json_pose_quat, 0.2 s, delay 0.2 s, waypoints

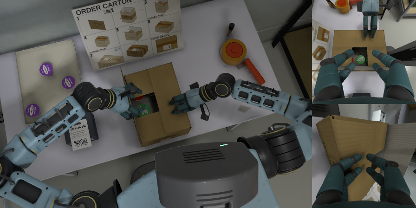R 337 -91 146, 6 73 -68, 4 68 73, 9, tips 18 -13 131, 19 13 131, -19 13 131, -19 -13 131. L 370 46 265, -4 -59 -81, -100 7 0, 40, tips 18 25 131, 19 -31 131, -19 -30 131, -19 29 131. Base. Camera 94 69 1250, 24 -8 -97, -32 -95 0
{"right": {"position": [0.337, -0.091, 0.146], "rotation": [0.018, 0.030, 0.917, 0.397], "gripper": 0.009, "thumb": [0.018, -0.013, 0.131], "index": [0.019, 0.013, 0.131], "middle": [-0.019, 0.013, 0.131], "ring": [-0.019, -0.013, 0.131]}, "left": {"position": [0.370, 0.046, 0.265], "rotation": [0.228, 0.649, -0.694, 0.213], "gripper": 0.040, "thumb": [0.018, 0.025, 0.131], "index": [0.019, -0.031, 0.131], "middle": [-0.019, -0.030, 0.131], "ring": [-0.019, 0.029, 0.131]}, "base": [0.000, 0.000, 0.000]}

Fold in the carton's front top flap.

{"right": {"position": [0.336, -0.090, 0.141], "rotation": [0.015, 0.029, 0.914, 0.404], "gripper": 0.018, "thumb": [0.019, -0.021, 0.133], "ring": [-0.019, -0.021, 0.133]}, "left": {"position": [0.356, 0.087, 0.266], "rotation": [0.338, 0.606, -0.648, 0.314], "gripper": 0.024, "thumb": [0.018, 0.020, 0.131], "index": [0.019, -0.019, 0.131], "middle": [-0.019, -0.018, 0.131], "ring": [-0.019, 0.018, 0.131]}}
